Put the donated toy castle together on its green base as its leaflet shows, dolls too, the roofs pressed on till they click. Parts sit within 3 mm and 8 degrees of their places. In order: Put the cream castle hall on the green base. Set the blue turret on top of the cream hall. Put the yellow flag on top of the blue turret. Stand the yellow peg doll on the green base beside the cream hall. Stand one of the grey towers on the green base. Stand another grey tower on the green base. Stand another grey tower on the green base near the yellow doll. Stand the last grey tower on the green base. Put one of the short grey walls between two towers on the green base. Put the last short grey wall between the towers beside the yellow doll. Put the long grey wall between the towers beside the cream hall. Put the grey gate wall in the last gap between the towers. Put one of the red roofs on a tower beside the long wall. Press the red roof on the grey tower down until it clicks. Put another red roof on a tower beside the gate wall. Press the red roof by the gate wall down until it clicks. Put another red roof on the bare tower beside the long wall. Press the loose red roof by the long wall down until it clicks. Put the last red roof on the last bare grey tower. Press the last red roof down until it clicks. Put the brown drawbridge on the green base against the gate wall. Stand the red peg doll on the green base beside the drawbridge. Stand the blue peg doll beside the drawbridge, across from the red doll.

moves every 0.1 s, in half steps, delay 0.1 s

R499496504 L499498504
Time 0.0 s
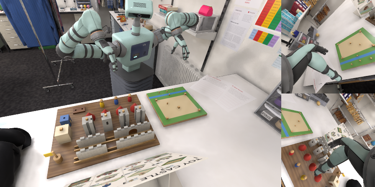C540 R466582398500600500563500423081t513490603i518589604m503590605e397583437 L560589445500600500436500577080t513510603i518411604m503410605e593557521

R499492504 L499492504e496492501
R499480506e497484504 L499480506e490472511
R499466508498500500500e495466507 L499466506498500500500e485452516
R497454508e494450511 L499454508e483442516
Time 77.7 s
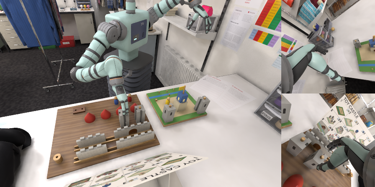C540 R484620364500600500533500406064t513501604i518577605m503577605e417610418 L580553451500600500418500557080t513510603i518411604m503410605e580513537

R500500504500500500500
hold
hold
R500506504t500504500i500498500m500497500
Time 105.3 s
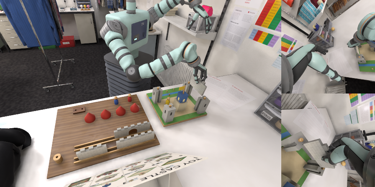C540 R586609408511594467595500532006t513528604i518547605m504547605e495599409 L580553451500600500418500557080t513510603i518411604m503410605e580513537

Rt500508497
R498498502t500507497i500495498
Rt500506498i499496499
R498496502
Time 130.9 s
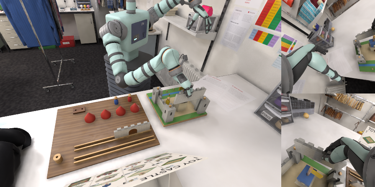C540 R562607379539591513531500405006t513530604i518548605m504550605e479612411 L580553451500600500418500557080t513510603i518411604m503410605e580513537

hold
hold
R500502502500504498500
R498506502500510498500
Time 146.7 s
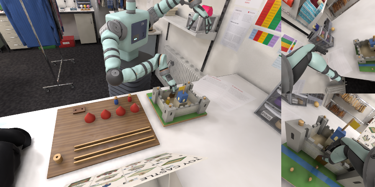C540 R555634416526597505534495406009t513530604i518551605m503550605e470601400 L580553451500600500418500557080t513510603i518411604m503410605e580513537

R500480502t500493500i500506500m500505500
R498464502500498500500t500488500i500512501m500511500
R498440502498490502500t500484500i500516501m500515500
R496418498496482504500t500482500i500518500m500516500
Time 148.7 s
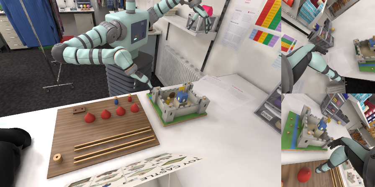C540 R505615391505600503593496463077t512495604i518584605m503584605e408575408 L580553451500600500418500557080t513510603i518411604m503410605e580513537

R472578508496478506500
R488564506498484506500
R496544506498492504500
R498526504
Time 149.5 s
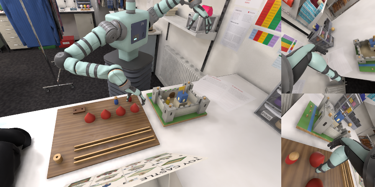C540 R497636392500600500598500480077t513495604i518584605m503584605e404587415 L580553451500600500418500557080t513510603i518411604m503410605e580513537

R500508502t500503500i500498500m500497500
R500524502t500505500i500495500m500495500
R500538502t500505500m500495500e504536512
R500544502t500505500i500496500m500495500e506542514
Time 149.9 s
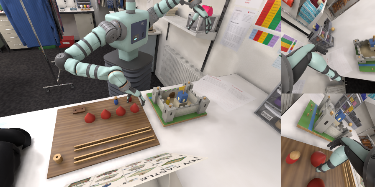C540 R497639392500600500598500480071t513498605i518581606m503581605e404589415 L580553451500600500418500557080t513510603i518411604m503410605e580513537

R498536504t500505500i500496500m500495500
R498522504t500505500i500496500m500495500
R500508504t500505500i500496500m500495500
Rt500505500i500496500m500495500
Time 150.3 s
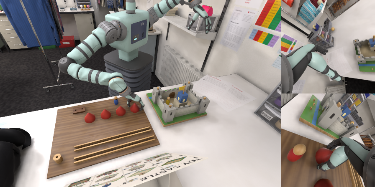C540 R497647392500600500598500480059t513504605i518576606m503575605e405596417 L580553451500600500418500557080t513510603i518411604m503410605e580513537

Rt500504500i500496500m500495500
Rt500501500i500496500m500495500
Rt500499500i500496500m500501500
Ri500496500m500501500
Ri500501500m500499500
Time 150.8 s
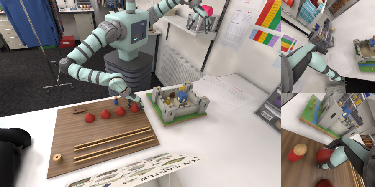C540 R497648392500600500598500480052t513506605i518570606m503570605e405596418 L580553451500600500418500557080t513510603i518411604m503410605e580513537

Rt500506500i500498500m500497500
Rt500510500i500496500m500496500
Rt501512499i500493499m500496499
R500494502
R500482502t501512499i499492499m500495499
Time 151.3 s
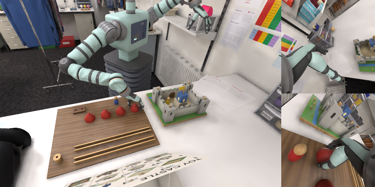C540 R497648392500600500598500480050t513507604i518569605m503570605e405596418 L580553451500600500418500557080t513510603i518411604m503410605e580513537

R500466502500498500500
R506440500500494500500
R516420496500492500500
R536412489500490500500
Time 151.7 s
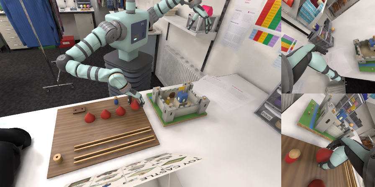C540 R498641391500600500598500482049t513507604i518569605m503569605e405591415 L580553451500600500418500557080t513510603i518411604m503410605e580513537

R554414483500488500500e547458451
R568426475500486500500e565474449
R578438471500486498500e577490451
R586450469500486498500e593506453
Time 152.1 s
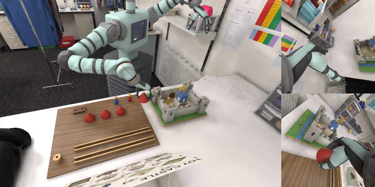C540 R511622386500600500600500492049t513507604i518569605m503569605e415581404 L580553451500600500418500557080t513510603i518411604m503410605e580513537

R590462467500486498500e601520459
R594468469500488498500t499511500e606522467
R596470475498488498500e612516474
R600470485498486498500e614512482
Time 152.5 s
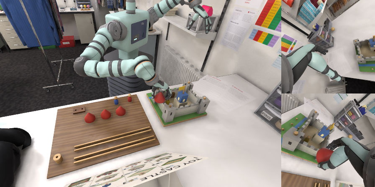C540 R531614378500600501600500503049t513507605i518569605m503569605e436584395 L580553450500600500418500557080t513510603i518411604m503410605e580513537

R602472495498486498500e616510490
R602472507498486500500
R600472517498488500500
R600474527498488498500t501512499i500493500
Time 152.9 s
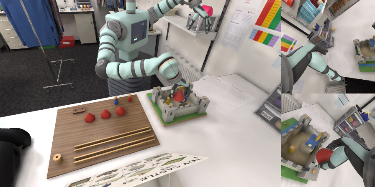C540 R554608377499600501599500514049t512507605i518568605m503569605e461584393 L580553451500600500418500557080t513510603i518411604m503410605e580513537

R598476533498486498500
R597482537498486498500
R597492539498488498500
R593510539498488498500
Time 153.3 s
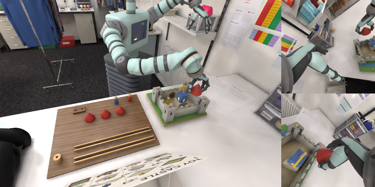C540 R575604384500600501597500524049t512507605i518569606m503569605e484581396 L580553451500600500418500557080t513510603i518411604m503410605e580513537

R584528535498488498500
R558546527498490498500
R530554516498494500500
R510546508498496500500
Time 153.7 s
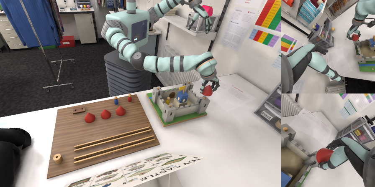C540 R591611389500600501595500532049t512507605i518569606m503569605e502579406 L581553451500600500418500557080t513510603i518411604m503410605e580513537

R500528504
R498512504500500498500
R498504504
hold
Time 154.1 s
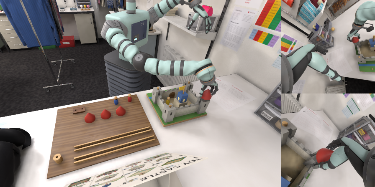C540 R592617390500600500594500533049t512507605i518569606m503569605e504582408 L580553451500600500418500557080t513510603i518411604m503410605e580513537

hold
Rt502512499
R498500504
R498504504
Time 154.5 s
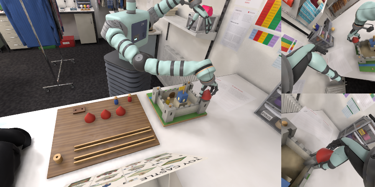C540 R592617390500600500595500533049t513507605i518569606m503569605e504582408 L580553451500600500418500557080t513510603i518411604m503410605e580513537

R498506502
R498508502
R498508504
R498506504
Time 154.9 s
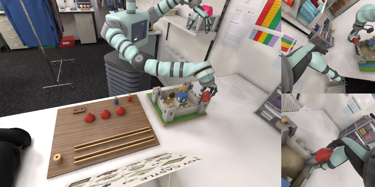C540 R592620390500600500595500533049t513507605i518569606m503569605e504583408 L580553451500600500418500557080t513510603i518411604m503410605e580513537

R498506504
R498506504
R498504504
hold
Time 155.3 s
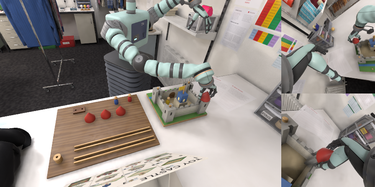C540 R592621390501600500595499533049t513507604i518569606m503569605e504584408 L580553451500600500418500557080t513510603i518411604m503410605e580513537

R500498502
hold
hold
R498498504
hold
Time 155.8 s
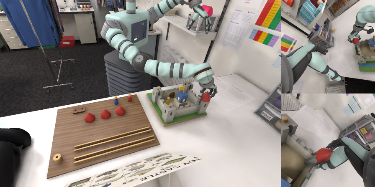C540 R592621390500600500595500533049t513507604i518569606m503569605e504583409 L580553451500600500418500557080t513510603i518411604m503410605e580513537

Rt499512499
Rt499511499
Rt500505500i500497500m500498500
R498496504t501500500i500501500m500501500
R498494502t501499500
Rt500499500i500502500m500502500
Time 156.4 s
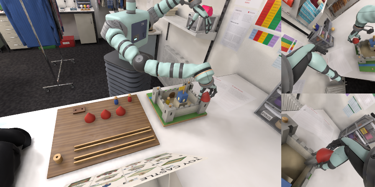C540 R592621390500600500595500533050t513506604i518569606m503569605e504583408 L580553451500600500418500557080t513510603i518411604m503410605e580513537

R498492504t500498500i500502500m500502500
R498490504t500497500i500503500m500504500
R498490504t500496500i500505500m500505500
Rt500498500
